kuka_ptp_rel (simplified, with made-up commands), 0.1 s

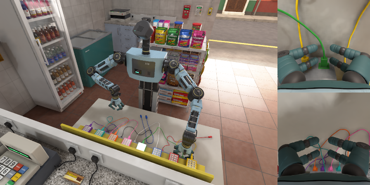R joints 40 57 -72 131 54 -87 -21, 311 -172 94, 0 0 -100, -2 100 0, 18, tips 19 -17 109, 19 17 109, -19 17 109, -19 -17 109. L joints 53 52 -73 58 77 -67 -84, 510 438 21, 1 0 -100, -2 100 0, 24, tips 19 20 109, 19 -20 109, -19 -21 109, -19 22 110. Torso joints 784. Base. Camera 1144 341 1013, -75 -27 -61, -35 94 0

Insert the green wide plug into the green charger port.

R: GRIP(18.3)
L: PTP_REL {A1 -0.91, A2 2.36, A3 0.07, A4 3.62, A5 -0.06, A6 0.24, A7 1.43}
L: GRIP(33.0)
L: SET_ring({ring_x 0.0, ring_y 1.1, ring_z 0.0})
